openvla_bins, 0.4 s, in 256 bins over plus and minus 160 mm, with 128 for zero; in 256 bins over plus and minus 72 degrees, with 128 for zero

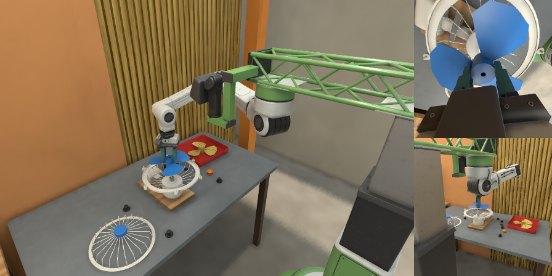R -178 96 1148, 1 88 47, 99 4 -10, 42. Base. Camera 873, -1 -88 -48

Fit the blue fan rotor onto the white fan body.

128 132 130 128 128 128 88 128 128 128
